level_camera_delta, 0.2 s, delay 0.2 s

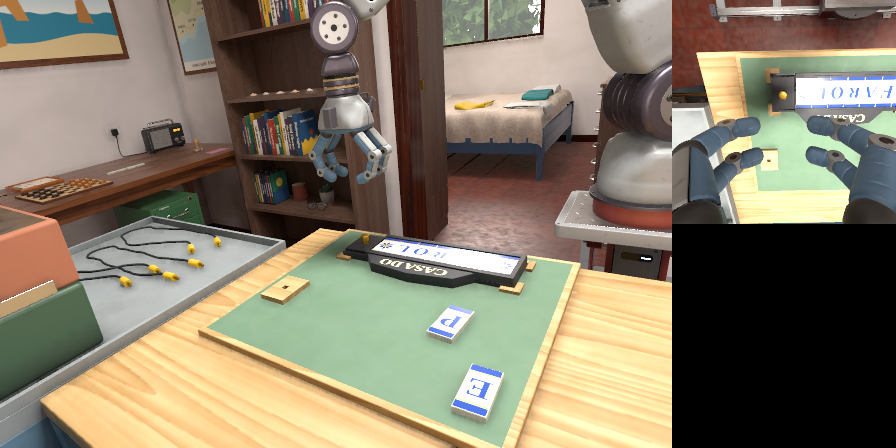R 4 206 745, 0 100 0, 82 0 -58, 45, tips 18 -31 131, 18 31 131, -18 31 131, -18 -31 131. Base. Camera 369, -4 36 93, 99 12 0

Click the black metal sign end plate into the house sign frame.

done
